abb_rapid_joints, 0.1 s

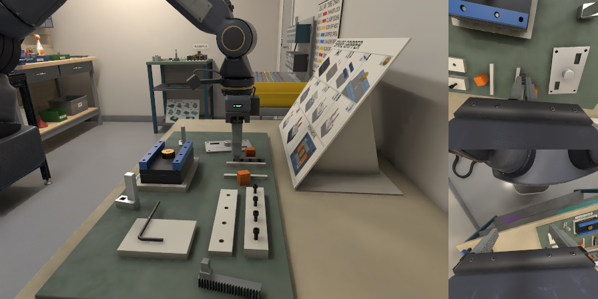R joints -48 -4 -9 113 -16 84 43, 273 -121 320, 0 0 -100, 0 100 0, 110. L joints 14 46 -4 80 -21 51 13, 536 355 45, 0 0 -100, -29 96 0, 7. Torso joints 535. Base. Camera 693 -208 266, -29 89 -36, 95 31 -1
T_ROB_R: MoveAbsJ [-48.1,-3.8,-8.7,113.1,-16.0,84.0,43.1], vmax, fine, tool0;
T_ROB_R: g_MoveTo 110.0;
T_ROB_L: MoveAbsJ [14.1,45.7,-4.2,79.9,-21.2,50.5,13.1], vmax, fine, tool0;
T_ROB_L: g_MoveTo 7.2;
Set_torso [534.6];
Set_base [0.0,0.0,0.0];

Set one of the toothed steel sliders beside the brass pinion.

T_ROB_R: MoveAbsJ [-48.1,-3.8,-8.7,113.5,-16.1,83.6,43.1], vmax, fine, tool0;
T_ROB_L: MoveAbsJ [14.3,44.2,-3.0,80.1,-22.0,52.1,14.2], vmax, fine, tool0;
T_ROB_L: g_MoveTo 0.0;
Set_torso [536.5];
Set_base [-0.2,0.2,0.0];
